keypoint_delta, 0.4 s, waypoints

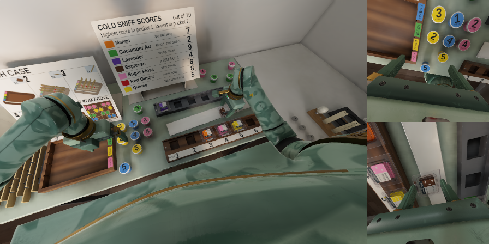R 213 519 344, -1 100 3, -31 -3 95, 60. L -274 431 138, 0 100 0, 95 0 30, 110. Base. Camera 574, 0 89 46, 100 0 0

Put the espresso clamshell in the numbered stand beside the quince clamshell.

R500500500495500519505501483 L500500500 B500500500
